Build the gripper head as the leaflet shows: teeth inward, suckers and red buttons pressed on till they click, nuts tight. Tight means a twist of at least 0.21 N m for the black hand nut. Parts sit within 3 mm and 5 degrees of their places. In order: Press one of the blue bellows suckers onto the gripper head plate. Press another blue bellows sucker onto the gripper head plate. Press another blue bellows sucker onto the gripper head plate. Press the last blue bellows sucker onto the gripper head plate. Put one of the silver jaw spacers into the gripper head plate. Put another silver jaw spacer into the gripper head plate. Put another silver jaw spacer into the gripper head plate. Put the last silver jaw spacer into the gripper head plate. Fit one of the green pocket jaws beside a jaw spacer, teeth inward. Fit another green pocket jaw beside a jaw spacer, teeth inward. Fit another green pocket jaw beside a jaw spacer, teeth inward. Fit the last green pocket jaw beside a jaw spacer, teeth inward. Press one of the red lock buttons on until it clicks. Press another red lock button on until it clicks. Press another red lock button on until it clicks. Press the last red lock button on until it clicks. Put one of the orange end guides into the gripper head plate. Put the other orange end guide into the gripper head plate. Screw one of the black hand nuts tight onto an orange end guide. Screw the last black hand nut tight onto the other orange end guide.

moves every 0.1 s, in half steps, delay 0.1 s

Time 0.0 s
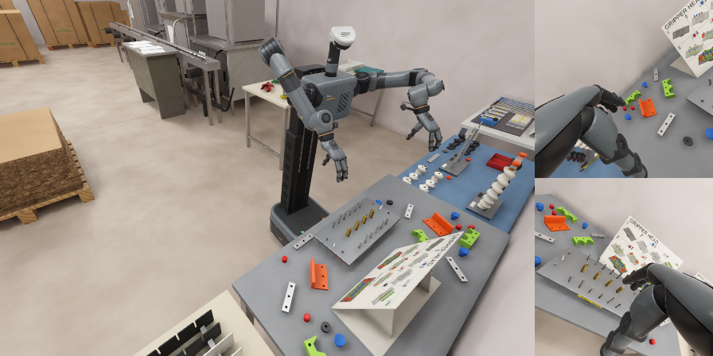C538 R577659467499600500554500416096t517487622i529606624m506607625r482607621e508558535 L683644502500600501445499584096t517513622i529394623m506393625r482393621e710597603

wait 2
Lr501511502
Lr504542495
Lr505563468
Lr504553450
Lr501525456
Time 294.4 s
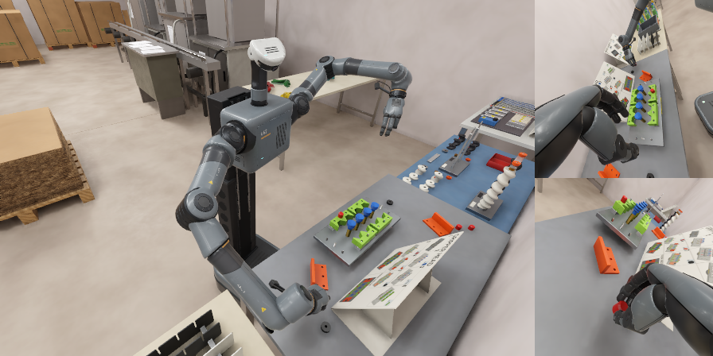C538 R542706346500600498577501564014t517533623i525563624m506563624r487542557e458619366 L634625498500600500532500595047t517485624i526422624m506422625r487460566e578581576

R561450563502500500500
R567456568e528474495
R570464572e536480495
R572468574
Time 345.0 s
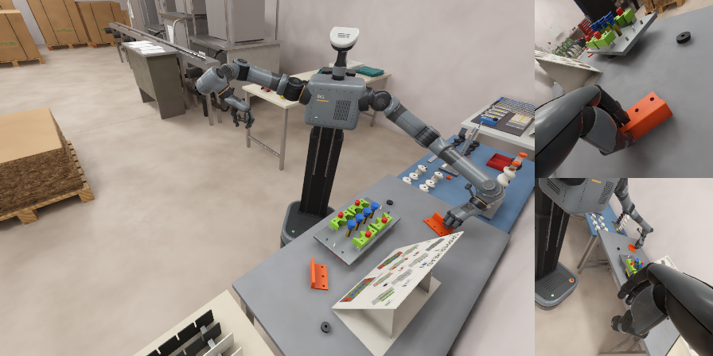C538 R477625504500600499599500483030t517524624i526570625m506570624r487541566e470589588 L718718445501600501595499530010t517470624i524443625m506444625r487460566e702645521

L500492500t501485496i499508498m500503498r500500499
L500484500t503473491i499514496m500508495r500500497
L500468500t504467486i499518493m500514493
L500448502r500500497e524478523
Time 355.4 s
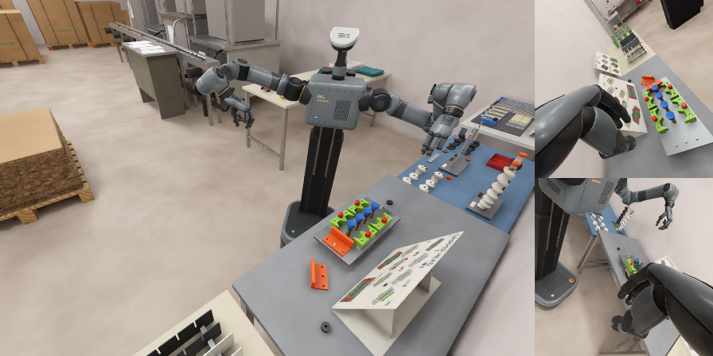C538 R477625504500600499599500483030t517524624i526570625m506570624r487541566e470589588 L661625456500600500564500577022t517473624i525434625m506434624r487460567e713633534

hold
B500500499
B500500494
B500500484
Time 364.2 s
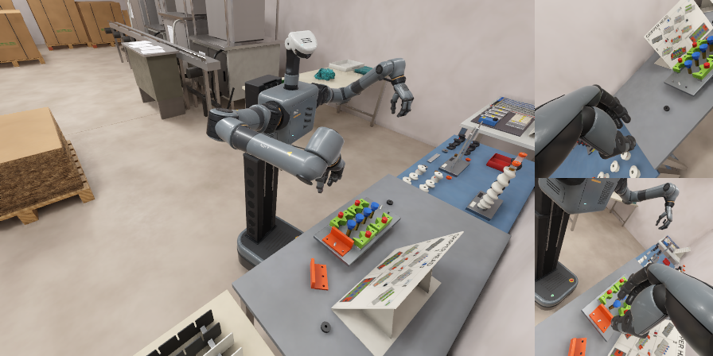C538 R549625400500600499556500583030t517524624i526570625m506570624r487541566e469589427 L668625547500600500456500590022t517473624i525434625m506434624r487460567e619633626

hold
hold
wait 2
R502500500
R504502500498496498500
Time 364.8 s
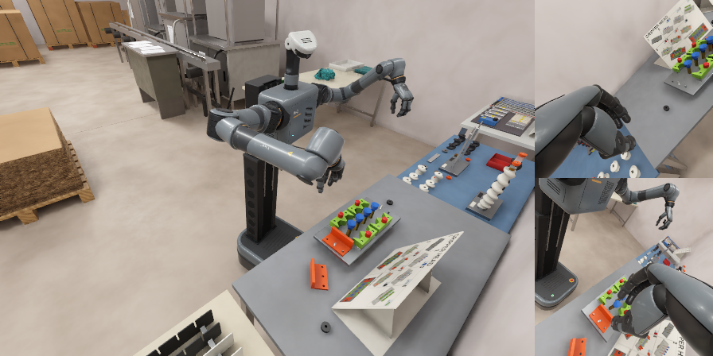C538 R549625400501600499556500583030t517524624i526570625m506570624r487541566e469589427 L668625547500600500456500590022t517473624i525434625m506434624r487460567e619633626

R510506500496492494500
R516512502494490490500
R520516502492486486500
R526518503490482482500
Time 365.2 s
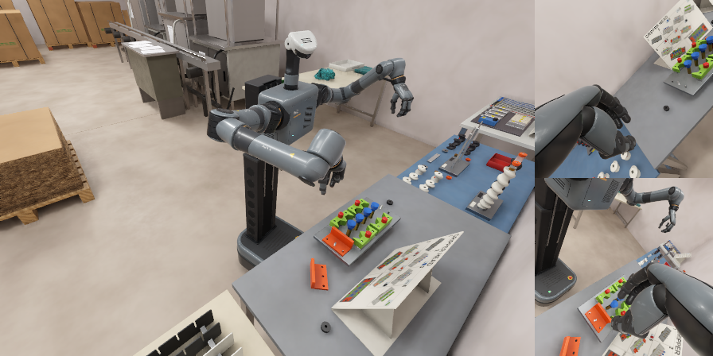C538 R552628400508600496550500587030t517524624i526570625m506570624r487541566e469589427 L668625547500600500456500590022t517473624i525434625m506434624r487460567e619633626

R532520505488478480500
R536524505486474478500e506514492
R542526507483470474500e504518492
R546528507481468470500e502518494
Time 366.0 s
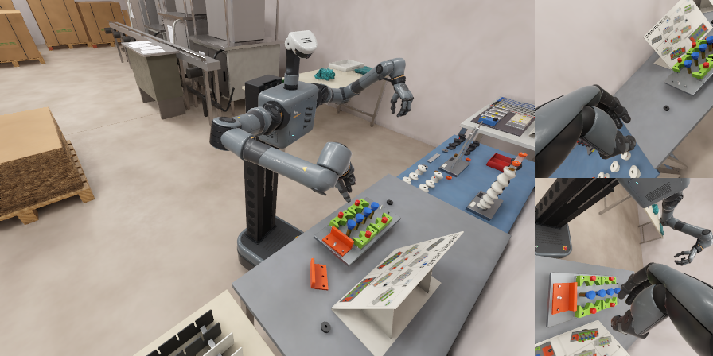C538 R573638403555582485509512599030t517524624i526570625m506570624r487541566e471596424 L668625547500600500456500590022t517473624i525434625m506434624r487460567e619633626

R554522517469462453500e498526496
R554518519467464451500e494528498
R550514521465466449500e492530500 L500500498
R546506519461468447500e484530504
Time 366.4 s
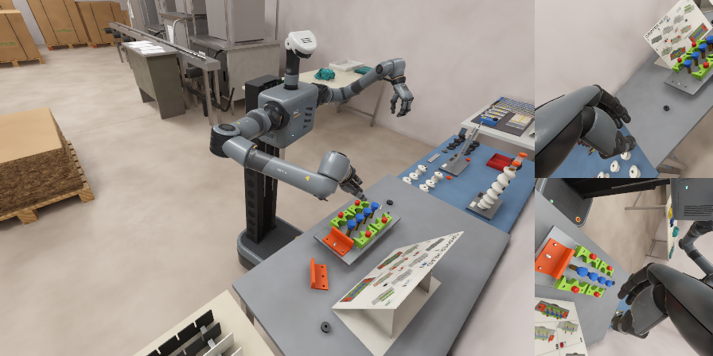C538 R586641407583554487491536593030t517524624i526570625m506570624r487541566e470602423 L668625547500600500456500590022t517473624i525434625m506434624r487460567e619633626

R542502517457472447500e482530506
R536496515453474447500e478532508
R528490513449478447500e476532511
R520484508445484449500e472534513
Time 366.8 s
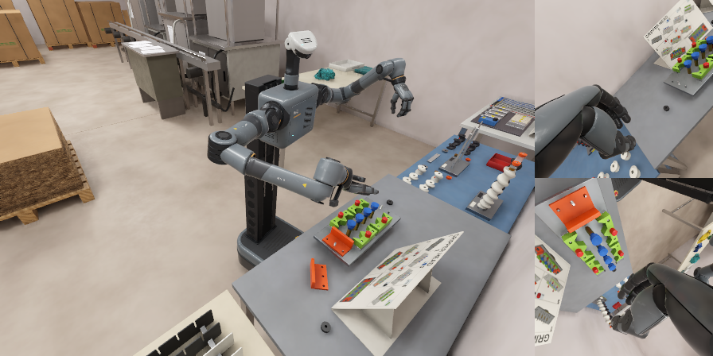C538 R594638411599509495497572570030t517524624i526570625m506570624r487541566e466609425 L668626547500600500456500590022t517473624i525434625m506434624r487460567e619633626

R514476502447492449500e470530517
R516458486469516451500e472524515
R519454466509542460500e480524514
R515460448541558469500e488518508
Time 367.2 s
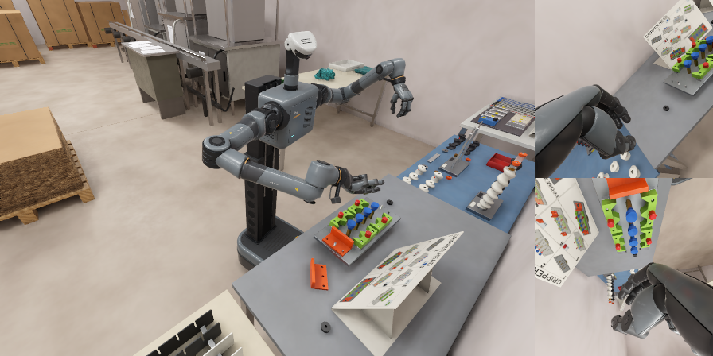C538 R598629408596479483527578557030t517524624i526570625m506570625r487541566e461615428 L668625547500600500456500590022t517473624i525434625m506434624r487460567e619633626

R503488438554562479500e490518508 L500502502
R485518434558564489500e490520508
R470536431562566497500e492516508
R456536419568570498500e492524508
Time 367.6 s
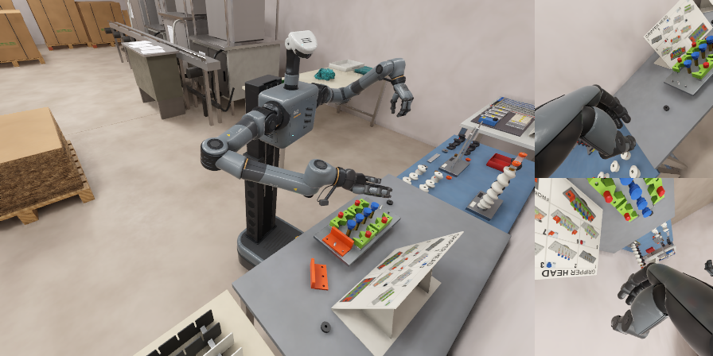C538 R593632389570493429566545560030t517524624i526570625m506570625r487541566e459618429 L668625547500600500456500590022t517473624i525434625m506434624r487460567e619633626

R444520407574570492500e496528506 L500500498
R436510407578568486500e498532506 L500500498
R434514422578564486500e498532506
R433526448578558488500e504532504
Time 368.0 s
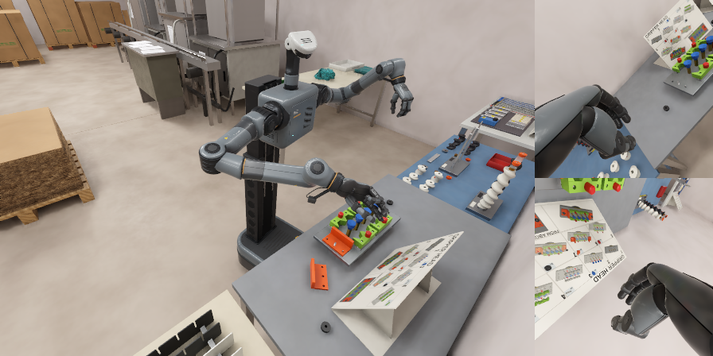C538 R578638371531535412593511536030t517524624i526570625m506570625r487541566e458624431 L668625547500600500456500590022t517473624i525434625m506434624r487460567e619633626

R437532473578550490500e502534506
R442534493574544492500e502530506
R450534511572538496500e502524504
R455532525568530498500e502520504
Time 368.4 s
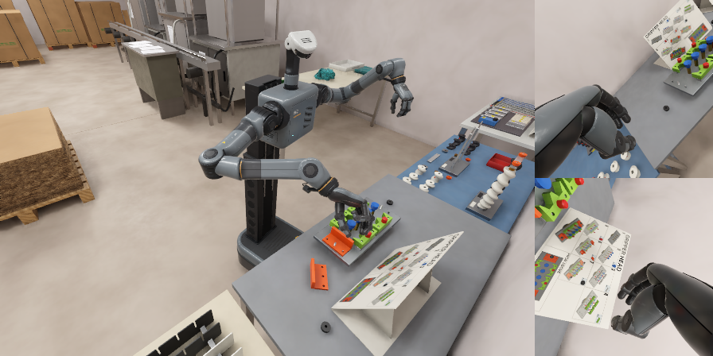C538 R566646370511573432599495511030t517524624i526570625m506570625r487541566e458630433 L668625547500600500456500590022t517473624i525434625m506434624r487460567e619633626

R463526535562524499500e502518504
R467520539558520499500e504518504
R471514543552514501500e502516504
R475510543546510501500e502514504
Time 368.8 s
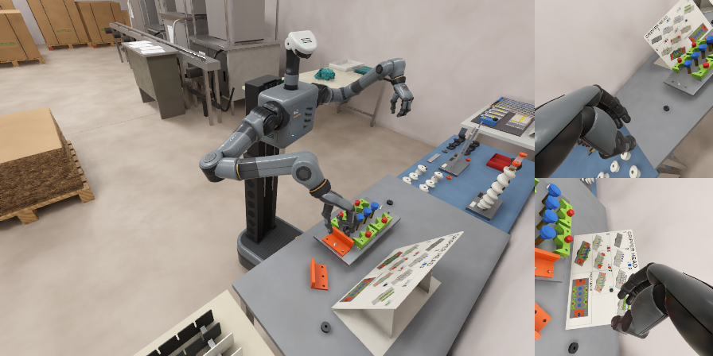C538 R558651379503594467600495494030t517524624i526570625m506570625r487541566e457634434 L668625547500600500456500590022t517473624i525434625m506434624r487460567e619633626

R479506542540508501500e502512504
R483502538534506503500e502510502
R487500534528504503500
R489498526522502500500
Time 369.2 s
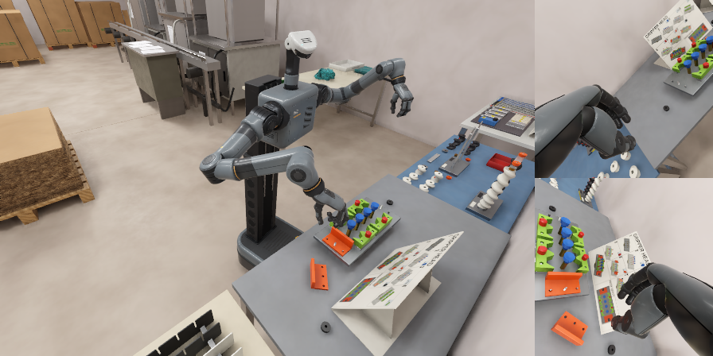C538 R553652389500600493599499488030t517524624i526570625m506570625r487541566e457637435 L668625547500600500456500590022t517473624i525434625m506434624r487460567e619633626

R492498518518500500500
R494500512
R498500506504500502500
R500500502
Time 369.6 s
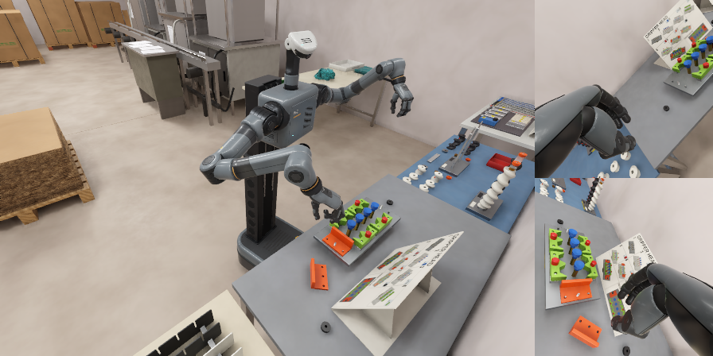C538 R552652392500600499599500489030t517524624i526570625m506570625r487541566e457637435 L668625547500600500456500590022t517473624i525434625m506434624r487460567e619633626

hold
hold
R496514488t500502500i500499500
R495530476t500501500m500499500
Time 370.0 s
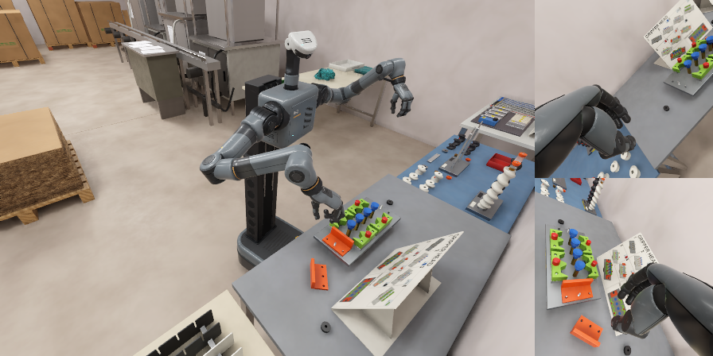C538 R552653391499600499599501489029t517524624i526570625m506570625r487541566e457637435 L668625547500600500456500590022t517473624i525434625m506434624r487460567e619633626

R493556466
R493580464
R493594464
R493598466
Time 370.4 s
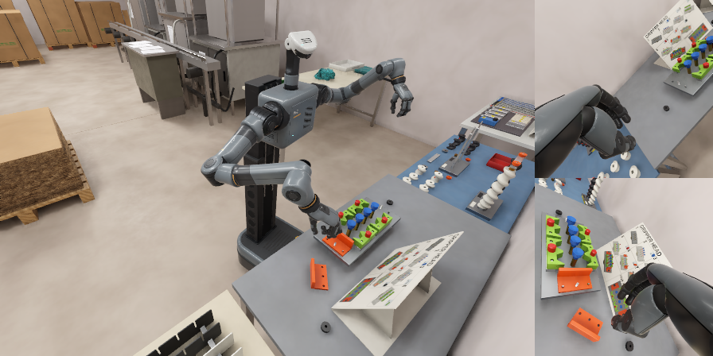C538 R550671383499600500599501489028t517525624i526569625m506569624r487541566e458641437 L668625547500600500456500590022t517473624i525434625m506434624r487460567e619633626

R493600468
R493602470
R495600474
R496598480
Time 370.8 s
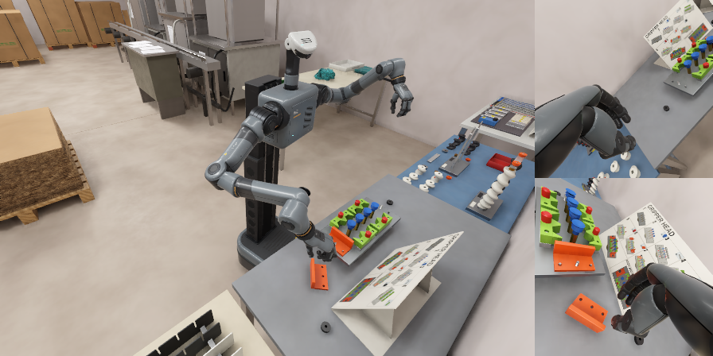C538 R549691377499600500599501489028t517525624i526569625m506569624r487541566e461648438 L668625547500600500456500590022t517473624i525434625m506434624r487460567e619633626

R496586486
R496570492
R500554496
R500540498
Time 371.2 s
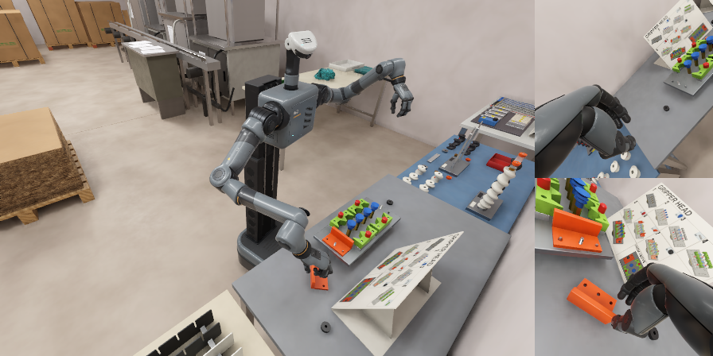C538 R549706375500600500599500489028t517525624i526569625m506569624r487541566e464653440 L668625547500600500456500590022t517473624i525434625m506434624r487460567e619633626

R500524500
hold
hold
hold
R502504510
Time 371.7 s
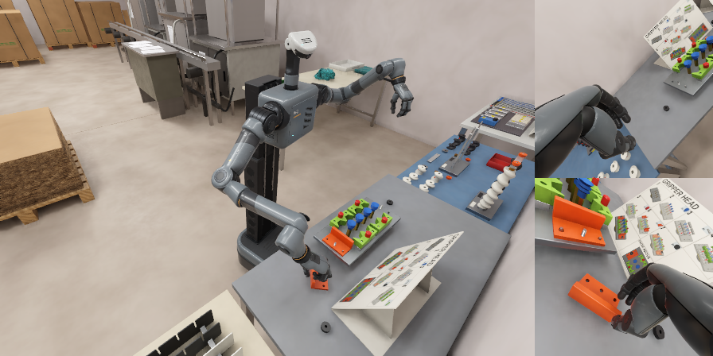C538 R549710375500600500599500489028t517525624i526569625m506569624r487541566e465654440 L668625547500600500456500590022t517473624i525434625m506434624r487460567e619633626

R504508516
R502514514500498500500
R502518506
R500524500
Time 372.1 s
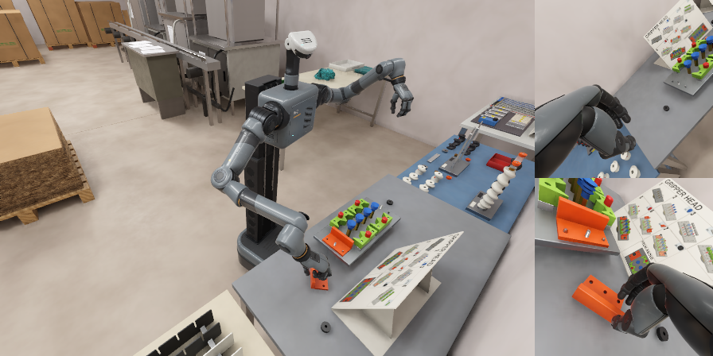C538 R549712377500600500599500490028t517525624i526569625m506569624r487541566e465655441 L668625547500600500456500590022t517473624i525434625m506434624r487460567e619633626

R500526498
R500524498
R500518500
hold
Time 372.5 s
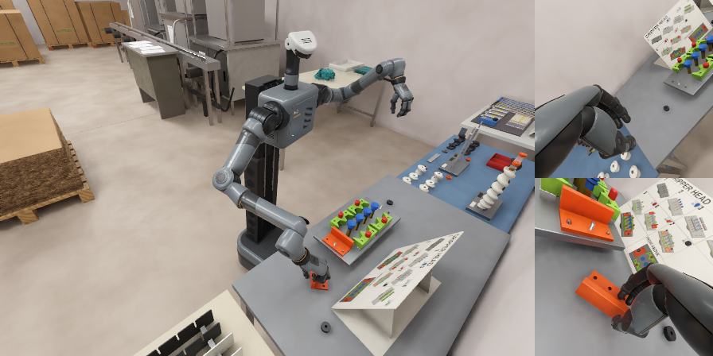C538 R549717377500600499599500490028t517525624i526569625m506569624r487541566e466657442 L668625547500600500456500590022t517473624i525434625m506434624r487460567e619633626

hold
R500500500
hold
Rt500503500i500497500m500497500
Rt500505500i499494500m500495500
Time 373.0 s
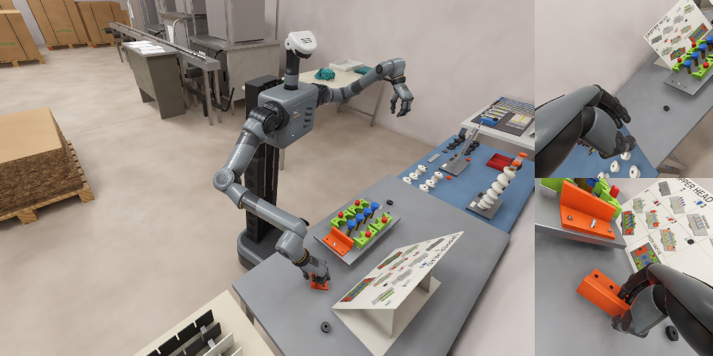C538 R549718377500600499599500490025t517526624i525568625m506568625r487541566e466657442 L668625547500600500456500590022t517473624i525434625m506434624r487460567e619633626

Rt500505500m500495500
Rt500505500i499494500m500495500
Rt500505500i499494500m500495500
Rt500505500i499494500m500495500
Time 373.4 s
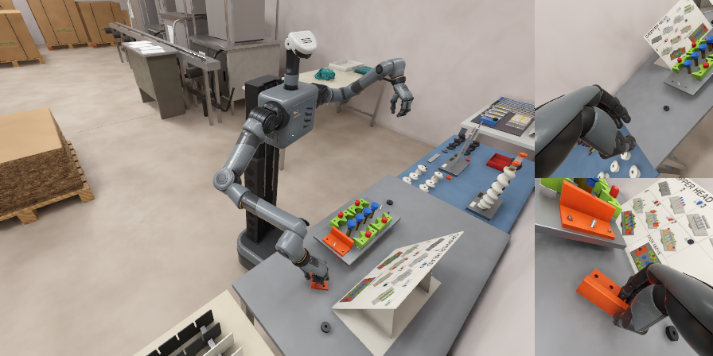C538 R549718377500600499599500490014t517532624i525561625m506562625r487541566e466657442 L668625547500600500456500590022t517473624i525434625m506434624r487460567e619633626

Rt500505500i499494500m500495500
Rt500501500i500498500m500495500
Rt500502499i500497499m500499500
Rt501514495i499492497m500495497r500500499
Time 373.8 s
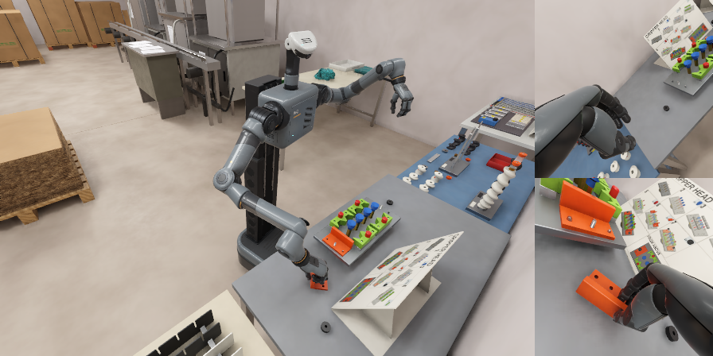C538 R549718377500600499599500490009t517532624i524558625m506558625r487541566e466657442 L668625547500600500456500590022t517473624i525434625m506434624r487460567e619633626

R498498500t503526490i499487495m500491495r500500497
R500488500t504532486i499483493m500487493
R500474500r500500497
R500456502i499482493m500486493r500500497
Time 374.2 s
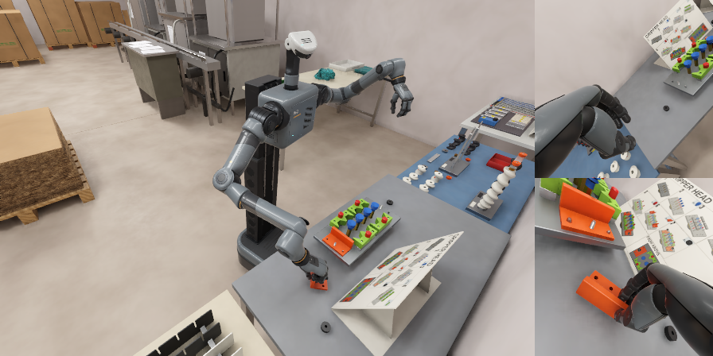C538 R549714377500600499599500490006t516535623i524558625m506558624r487541563e465656442 L668625547500600500456500590022t517473624i525434625m506434624r487460567e619633626

R500446502
R500460500r500500497
hold
R502498500r500501497 L500500502
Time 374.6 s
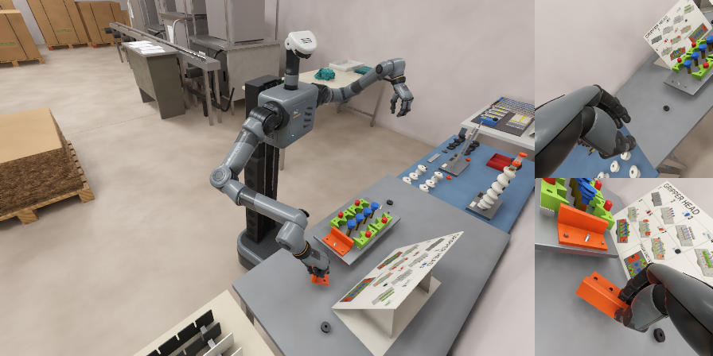C538 R549708377500600499599500490006t516535623i524558625m506558624r487541560e463654441 L668625547500600500456500590022t517473624i525434625m506434624r487460567e619633626

hold
R502494500 L500500500
R502472500i499482492r500501498
R504446502500498498500
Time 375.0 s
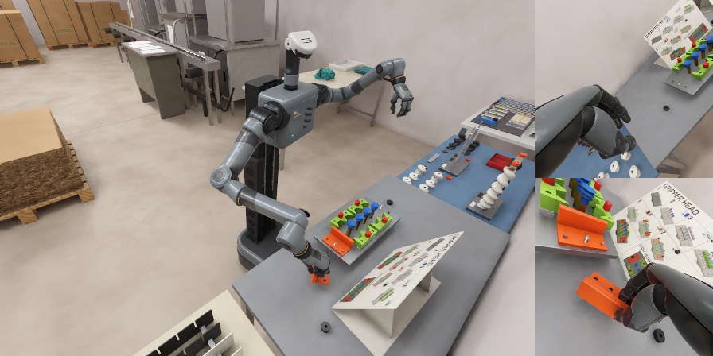C538 R550706377500600499599500490006t516535623i524558625m506558624r487542558e463653440 L668625547500600500456500590022t517473624i525434625m506434624r487460567e619633626

R512424512502496498500
R527412527502494500500
R545414539502488500500
R561422551502484498500
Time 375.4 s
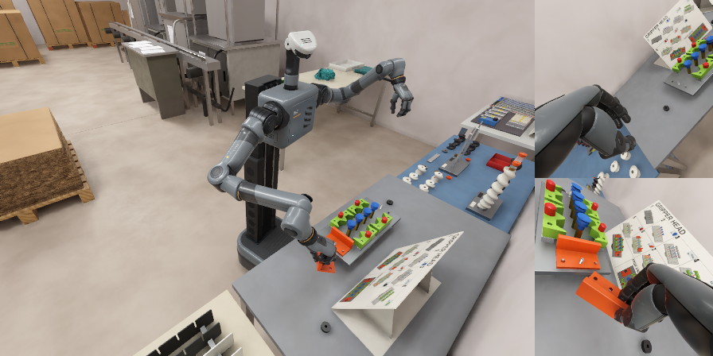C538 R557686384500600500600500497006t516535623i524557625m506558624r486543556e463648437 L668625547500600500456500590022t517473624i525434625m506434624r487460567e619633626

R571434558502482498500
R575446562502480498500
R579456566502480498500
R581462568502480498500
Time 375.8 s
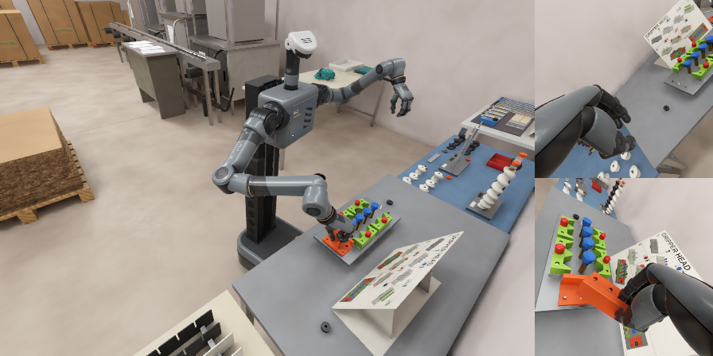C538 R573675397501600501599499511006t516535623i524557625m506558624r486543556e470647432 L668625547500600500456500590022t517473624i525434625m506434624r487460567e619633626

R582468570502480498500
R582474570502478498500
R584478570502478498500
R584482570502478498500
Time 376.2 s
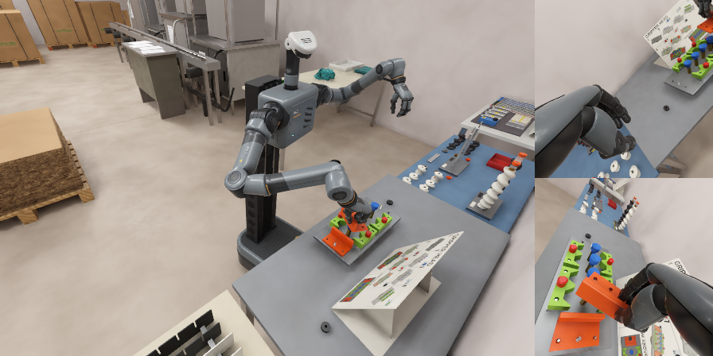C538 R591670412502600502596498527006t516535623i524557625m506558624r486543556e484647427 L668625547500600500456500590022t517473624i525434625m506434624r487460567e619633626

R584488572502478498500
R584492572502478498500
R586494572502478496500
R586498572502478496500
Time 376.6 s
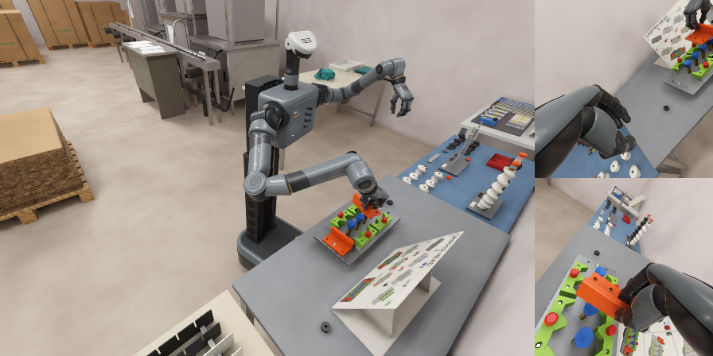C538 R607669426502600504591497540006t516535623i524557625m506558624r486543556e502649425 L668625547500600500456500590022t517473624i525434625m506434624r487460567e619633626

R586504572502480498500
R584510572502480498500t506530487
R584516570502478498500
R583526568502478498500
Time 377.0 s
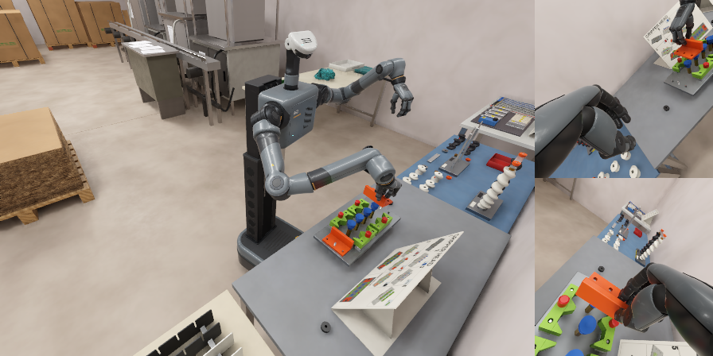C538 R626671441502600505584496555006t517535623i524557625m506558624r486543556e521649427 L668625547500600500456500590022t517473624i525434625m506434624r487460567e619633626

R575542564502482498500
R563558553502486498500
R535568531500492498500
R512568510
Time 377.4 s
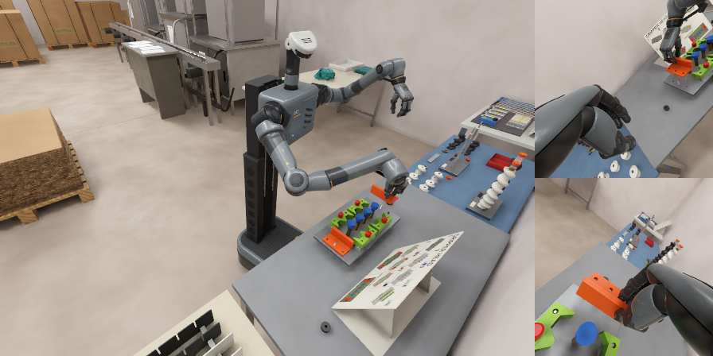C538 R639684453501600506577495564006t517535623i524558625m506557624r486543556e534650434 L669626547500600500456500590022t517473624i525434625m506434624r487460567e619633626

R498562498500500498500
R498546498
R498526498
hold
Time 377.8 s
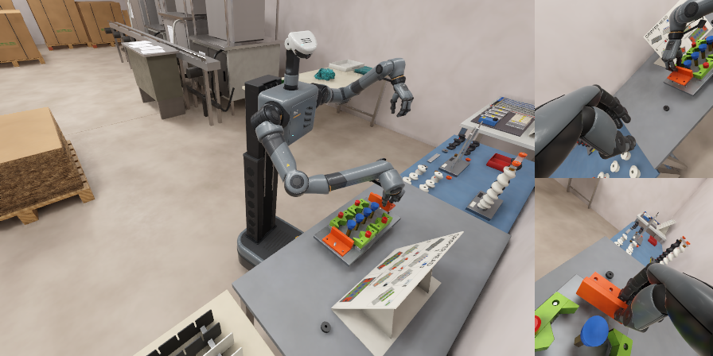C538 R639692453502600506577495564006t517535623i524558625m506557624r486543556e533654436 L668625547500600500456500590022t517473624i525434625m506434624r487460567e619633626

hold
R500498502
R500500500
R500512498500498502500
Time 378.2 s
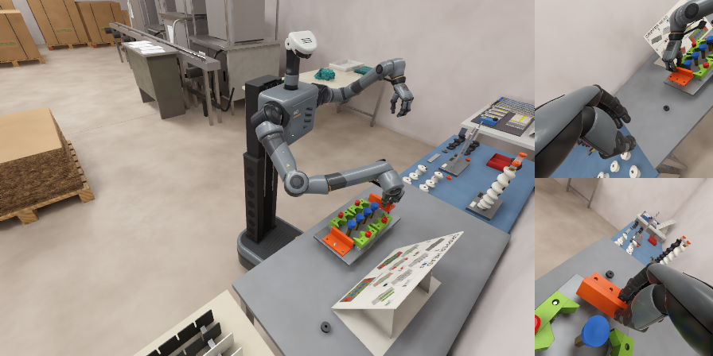C538 R639693453502600506577495564006t517535623i524558625m506557624r486543556e533654436 L668625547500600500456500590022t517473624i525434625m506434624r487460567e619633626

R502522494
R502520496
R500514498
R498512500
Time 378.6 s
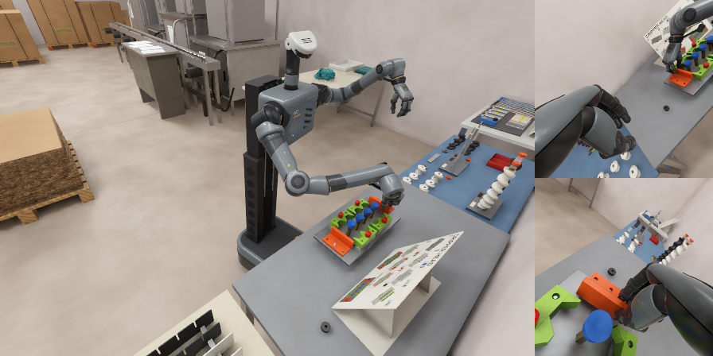C538 R639697452501600506576495564006t517535623i524558625m506557624r486543556e534654437 L668626547500600500456500590022t517473624i525434625m506434624r487460567e619633626

R498514500
R498516500
R500516500
R500510498
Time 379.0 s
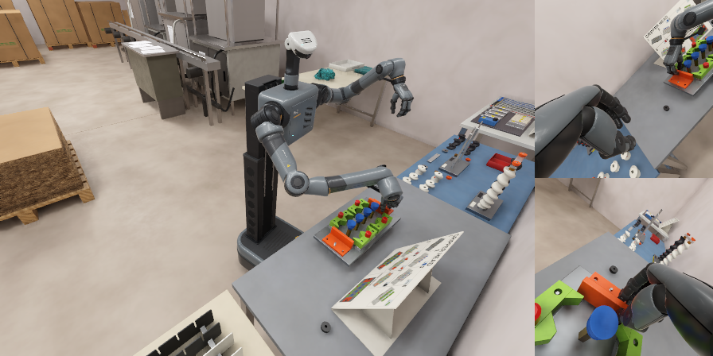C538 R639700452501600506576495564006t517535623i524558625m506557624r486543556e534655438 L668625547500600500456500590022t517473624i525434625m506434624r487460567e619633626

hold
hold
hold
R498500500
R500504500
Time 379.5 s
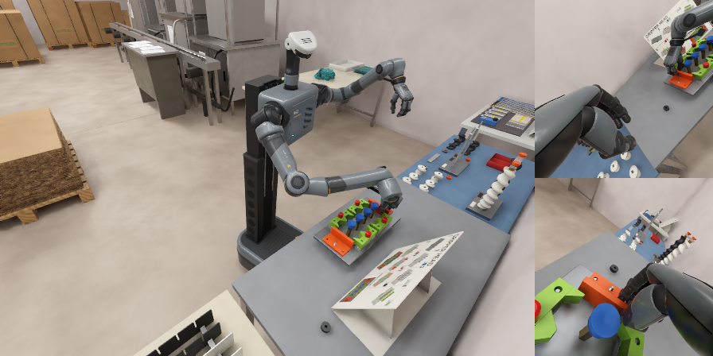C538 R639701452501600506576495564006t517535623i524558625m506558624r486543556e534655438 L668625547500600500456500590022t517473624i525434625m506434624r487460567e619633626

R500510500
R500512500
R498508500
hold
